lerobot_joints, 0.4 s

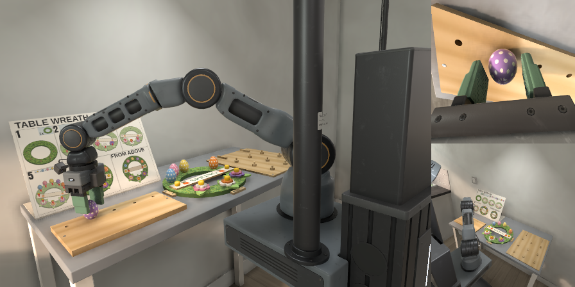R joints -53 50 64 0 66 17, 412 466 45, 0 0 -100, 60 -80 0, 48. Torso joints 454. Base. Camera -385 625 347, 78 -58 -21, -61 -79 -6
{"j1.pos": -53.1, "j2.pos": 49.6, "j3.pos": 64.1, "j4.pos": -0.2, "j5.pos": 66.4, "j6.pos": 16.6, "grip.pos": 51, "t1.pos": 453.7, "forward.pos": 0.0, "left.pos": 0.0, "turn_left.pos": 0.0}

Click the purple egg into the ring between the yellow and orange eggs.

{"j1.pos": -53.0, "j2.pos": 50.8, "j3.pos": 65.0, "j4.pos": -0.3, "j5.pos": 64.2, "j6.pos": 16.6, "grip.pos": 51, "t1.pos": 453.8, "forward.pos": 0.0, "left.pos": 0.0, "turn_left.pos": 0.0}
